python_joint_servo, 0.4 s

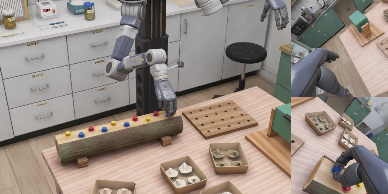R joints 48 42 -51 94 23 -83 19, 561 -289 987, 0 0 -100, 99 -13 0, 12, tips 15 33 124, 24 59 125, 6 60 125, -10 42 57, -22 41 52. L joints -29 104 62 104 -74 -104 -71, 458 319 1237, 0 0 -100, -100 0 0, 96, tips 15 12 123, 21 -106 124, 4 -106 125, -13 -107 122, -28 -104 102. Torso joints 654. Base. Camera 1801 -1053 1915, -76 40 -51, 47 88 -1
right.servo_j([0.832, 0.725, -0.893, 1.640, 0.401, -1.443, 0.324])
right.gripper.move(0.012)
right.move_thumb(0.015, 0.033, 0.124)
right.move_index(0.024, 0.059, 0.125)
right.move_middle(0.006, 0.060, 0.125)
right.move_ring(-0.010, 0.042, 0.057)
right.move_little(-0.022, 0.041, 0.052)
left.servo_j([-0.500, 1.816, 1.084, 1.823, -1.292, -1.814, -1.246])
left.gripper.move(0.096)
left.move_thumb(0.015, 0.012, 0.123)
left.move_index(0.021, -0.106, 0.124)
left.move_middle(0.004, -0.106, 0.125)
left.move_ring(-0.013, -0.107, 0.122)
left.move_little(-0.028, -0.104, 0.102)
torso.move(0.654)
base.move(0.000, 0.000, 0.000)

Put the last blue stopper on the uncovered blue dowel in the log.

right.servo_j([0.830, 0.729, -0.890, 1.642, 0.403, -1.449, 0.325])
right.move_thumb(0.015, 0.032, 0.124)
right.move_index(0.024, 0.060, 0.125)
right.move_middle(0.006, 0.061, 0.125)
right.move_little(-0.021, 0.041, 0.052)
